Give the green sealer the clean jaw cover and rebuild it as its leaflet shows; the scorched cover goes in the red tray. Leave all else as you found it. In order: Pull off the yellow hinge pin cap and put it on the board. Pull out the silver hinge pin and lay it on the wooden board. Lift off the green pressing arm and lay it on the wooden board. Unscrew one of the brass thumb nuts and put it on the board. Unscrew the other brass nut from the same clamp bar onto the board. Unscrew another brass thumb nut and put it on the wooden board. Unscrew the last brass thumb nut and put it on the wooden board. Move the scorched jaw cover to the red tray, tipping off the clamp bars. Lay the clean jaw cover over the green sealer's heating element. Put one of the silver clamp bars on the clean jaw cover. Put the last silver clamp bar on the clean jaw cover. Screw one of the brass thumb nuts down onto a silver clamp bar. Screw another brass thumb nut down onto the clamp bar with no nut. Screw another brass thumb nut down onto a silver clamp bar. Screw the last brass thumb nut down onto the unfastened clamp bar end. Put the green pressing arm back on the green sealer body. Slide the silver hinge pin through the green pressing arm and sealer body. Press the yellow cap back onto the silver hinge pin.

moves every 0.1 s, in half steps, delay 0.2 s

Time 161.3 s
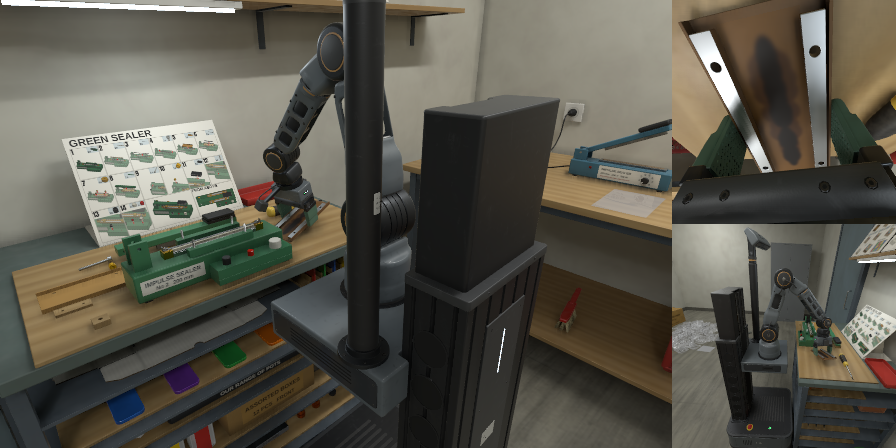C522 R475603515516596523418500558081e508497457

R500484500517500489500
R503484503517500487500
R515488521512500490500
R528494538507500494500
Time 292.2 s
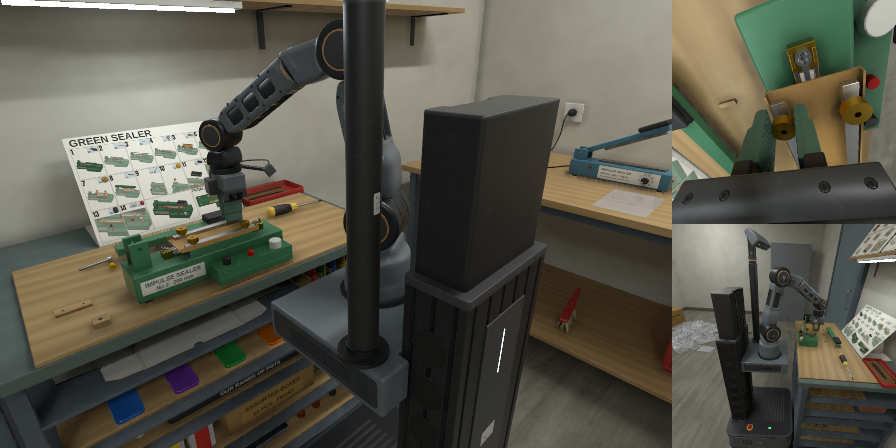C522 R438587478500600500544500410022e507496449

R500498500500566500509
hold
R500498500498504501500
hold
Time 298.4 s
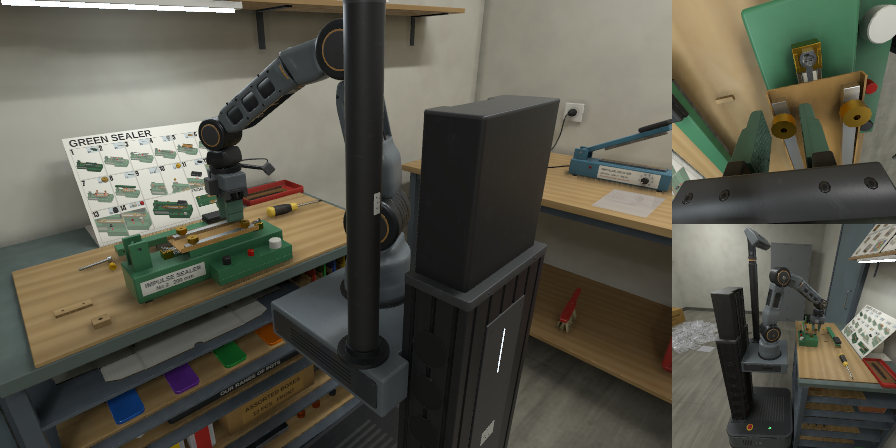C522 R438586478500600500560500420031e507496449

R500500500501382502500
R500500500501384502500
R502500499500384500500
R500500500502384499500
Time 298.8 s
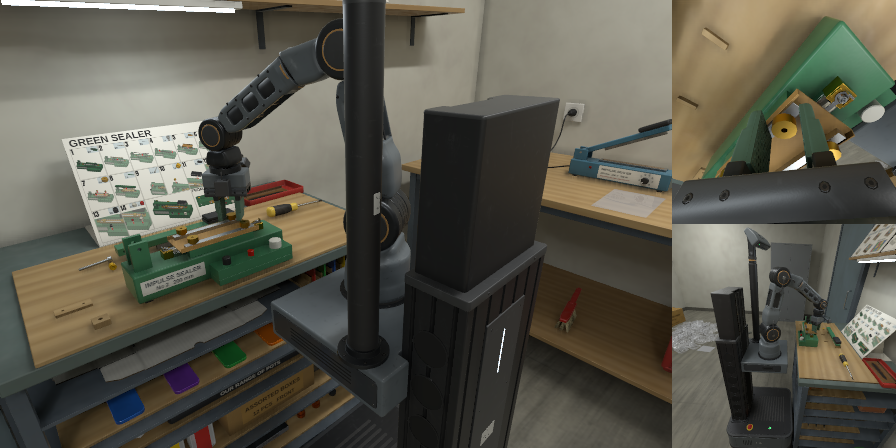C522 R438587478500600500600500509031e507496449

R500500500502384499500
R500500500500384500500
R501500502500384500500
R501500502500384500500
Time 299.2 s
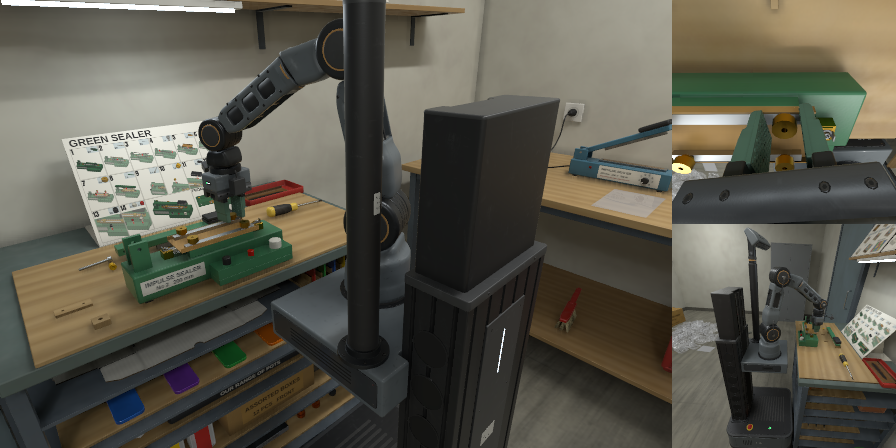C522 R438587478500600501555499583031e507496449

R500500500500384500500
R500500500500384500500
R500500500501384502500
R500500500501382502500
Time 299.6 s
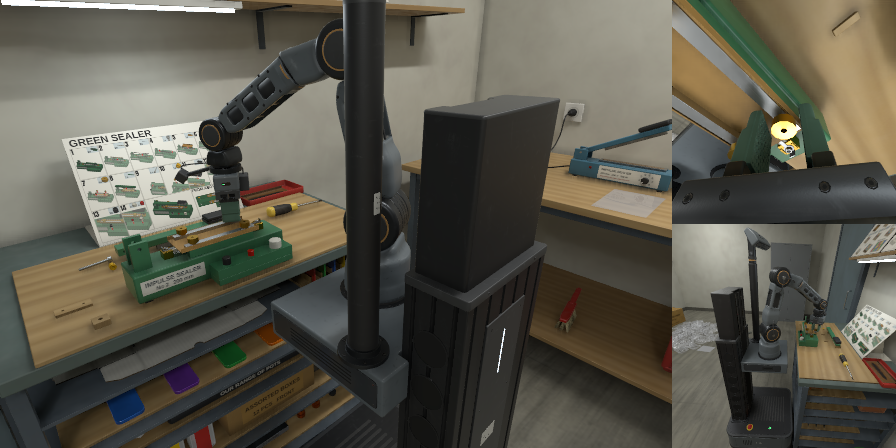C522 R438587478500600500469500595031e507496449

R500500500502382499500
R500500500502384499500
R500500500500384500500
R500498500500384500500
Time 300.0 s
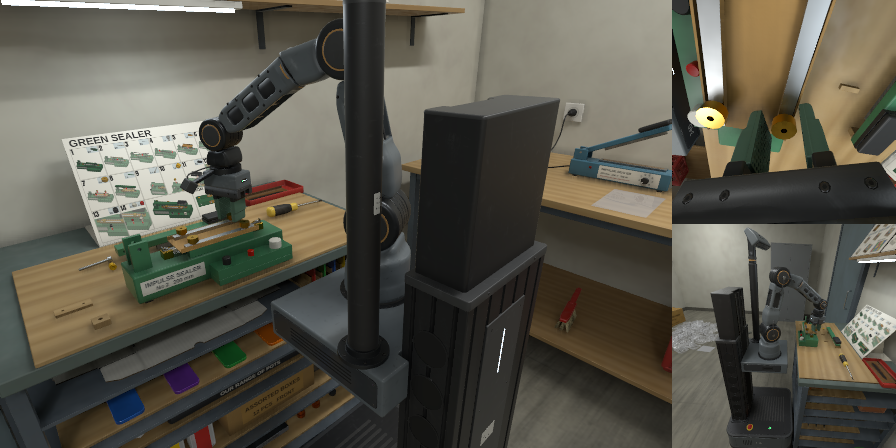C522 R438587478500600500406500535031e507496449

R500500500500384500500
R500500500501384502500
R500500500501392502482
R502500499500434500500
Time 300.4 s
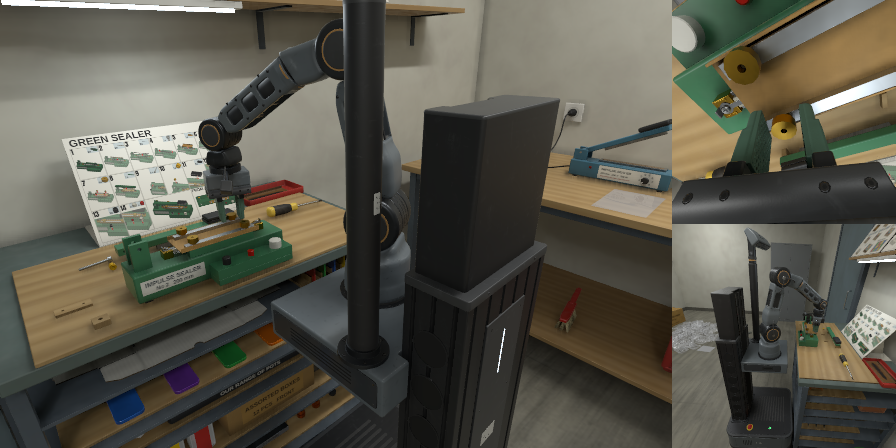C522 R438587478500600500409500459031e507496449

R500500500500478500500
R500500500500496500500
hold
hold
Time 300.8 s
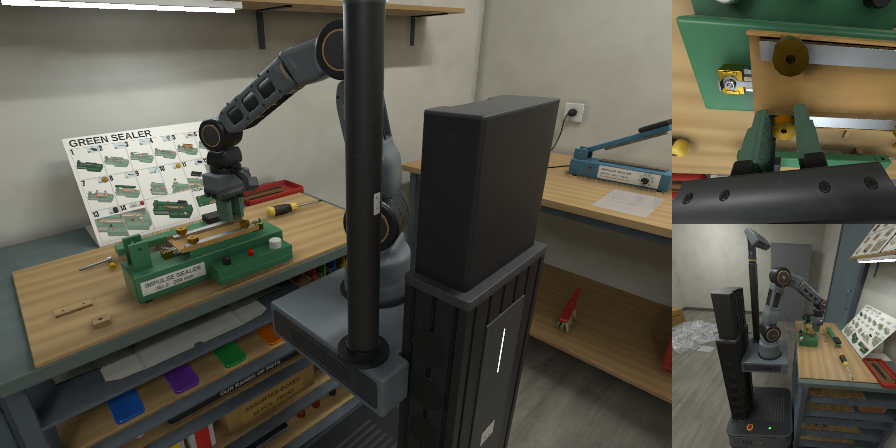C522 R438587478500600500442500419021e507496449

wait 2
R500500500500550500490
R500500500500600500500
R500500500500616500500
R500500500500616500500
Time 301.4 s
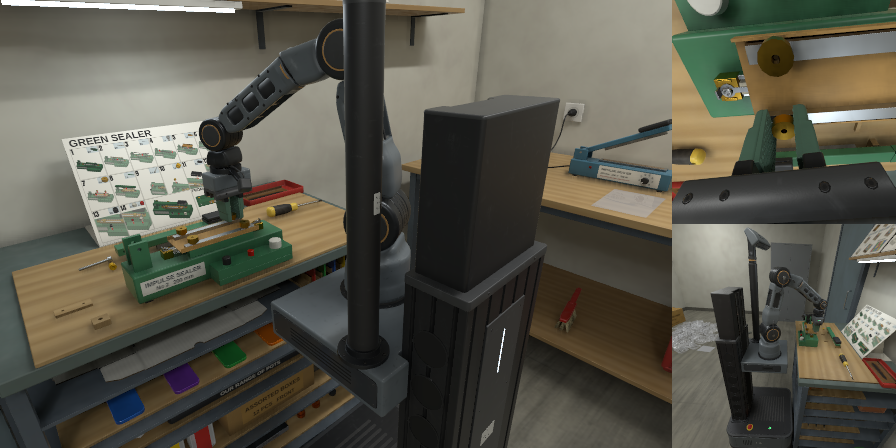C522 R438587478500600500422500437021e507496449

R500500500498616501500
R500500500498616501500
R500500500498616499500
R500498500498616499500
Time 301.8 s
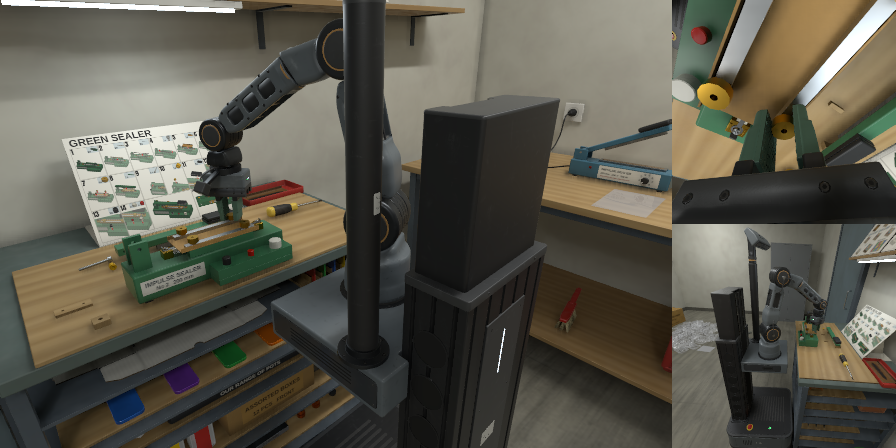C522 R438587478500600500402500521021e507496449

R500498500500618500500
R502498499500618500500
R502498499498616501500
R502498499498616501500
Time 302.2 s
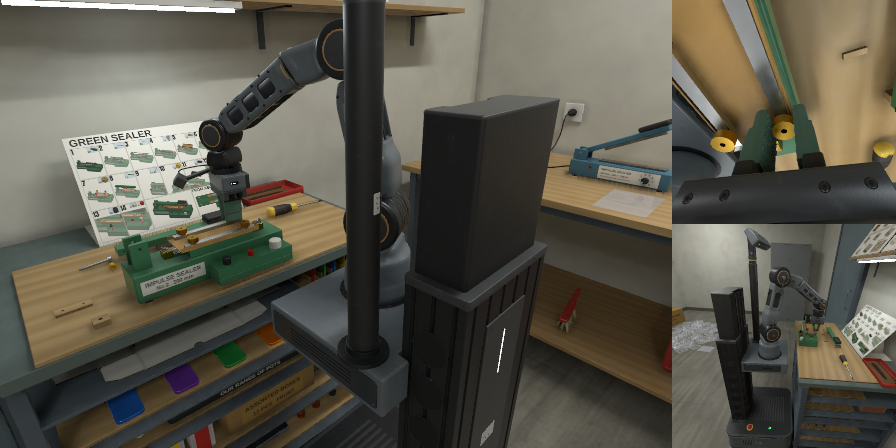C522 R438587478500600500456499590020e507496449

R502498499498616499500
R502498499498616499500
R502498499498618501500
R502498499498616501500
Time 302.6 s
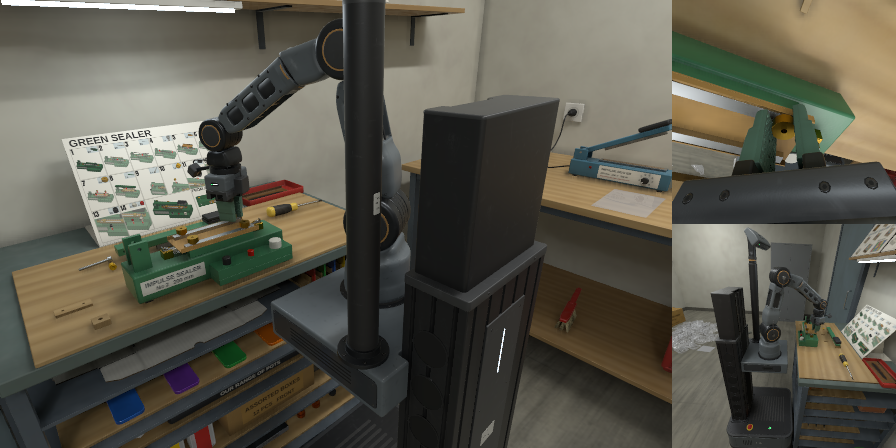C522 R438587478500600501542500591020e507496449

R502498499498616501500
R502498499498616501500
R502498499498616501500
R502498499498618501500
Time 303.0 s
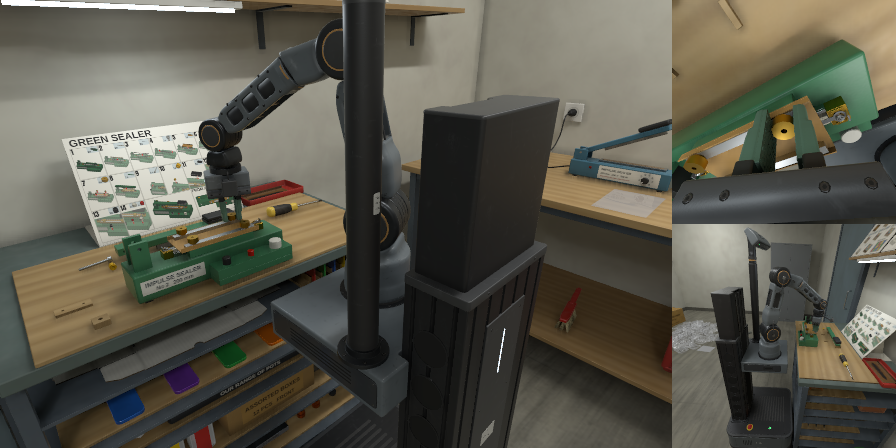C522 R438587478500600501597500523020e507496449

R500498500498618501500
R500498500498616501500
R500498500498616499500
R500498500499618498500
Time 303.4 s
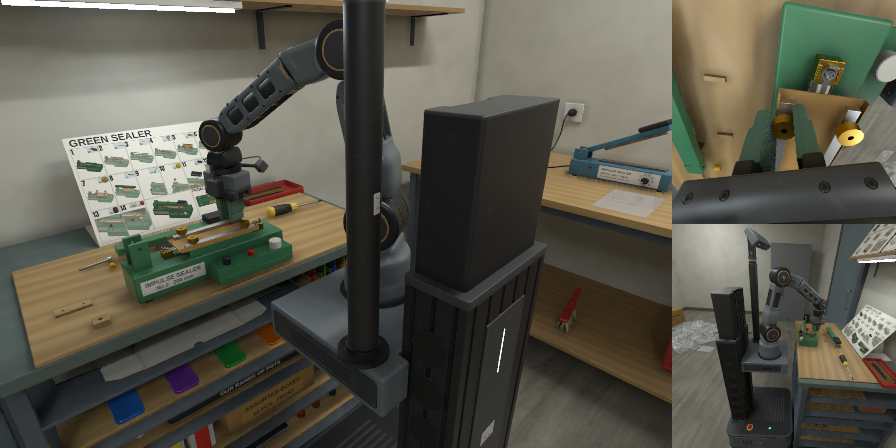C522 R438587478500600500579500439020e507496449

R500500500500490500500
R500500500501438502490
hold
hold
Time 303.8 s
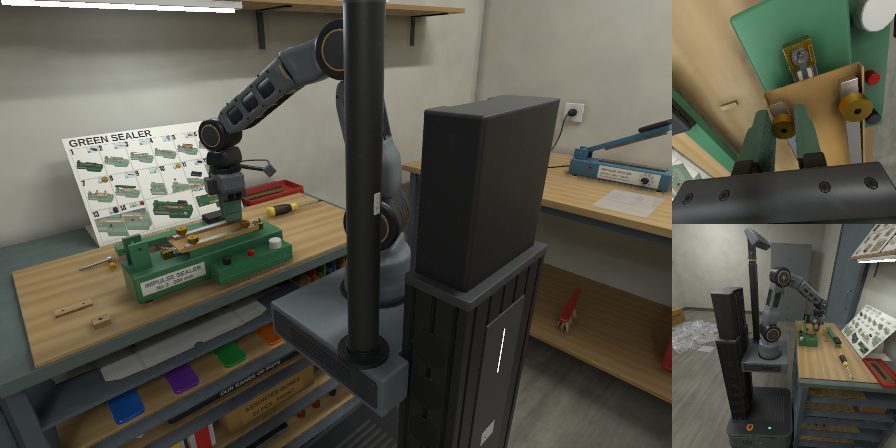C522 R438587478500600500557500418021e507496449

hold
R500500500500548500500
R500500500499590498514
R500500500500566500509
R500498500500522500500
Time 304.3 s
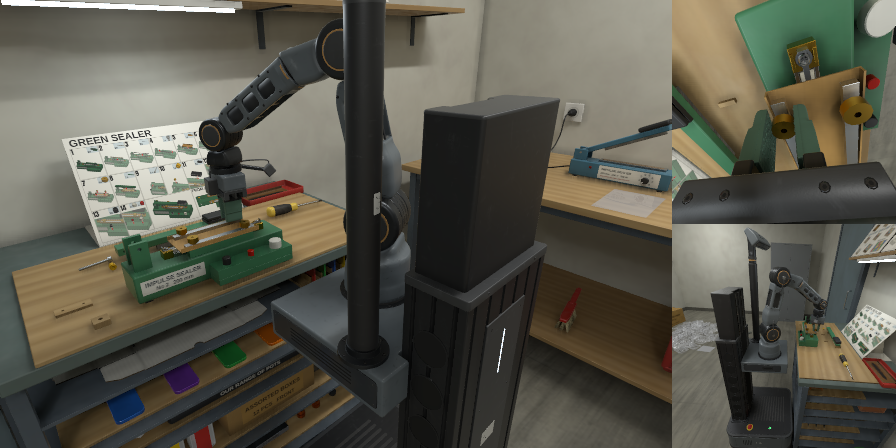C522 R438587478500600500555500416021e507496449

R500486500
R500470500500490500500
R499456502500460500500
R497446503500428500500
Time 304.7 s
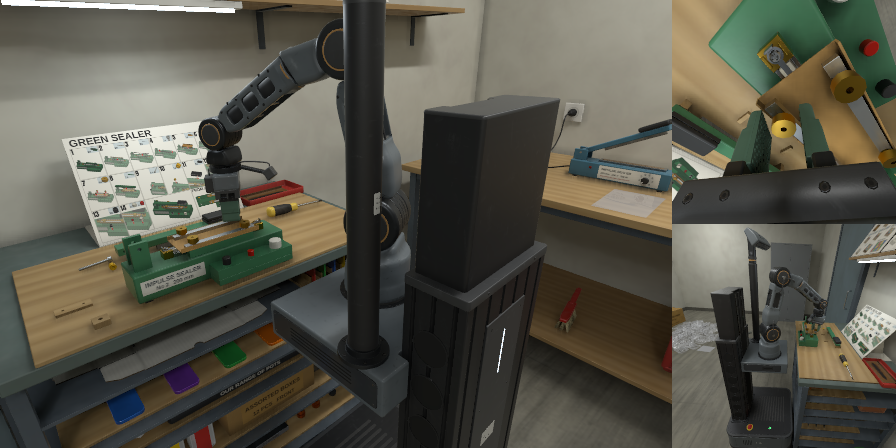C522 R438585478500600500519500402031e507496449

R491446505500408500500
R488450508500398500504
R481462512500394500500
R475474514500394500507
